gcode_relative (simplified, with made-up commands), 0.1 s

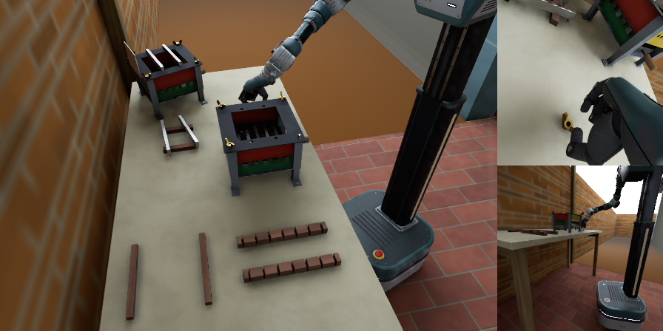R 422 -408 832, 0 1 -100, 71 -70 -1, 14, tips 17 26 107, 17 67 108, 6 43 74, -10 40 66, -22 39 60. Base. Camera 995 590 1594, -34 -65 -68, -86 51 -4

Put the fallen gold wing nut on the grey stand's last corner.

G91 G1 X0.0 Y1.7 Z-5.7 A0.0 B0.0 C0.0 S14.1
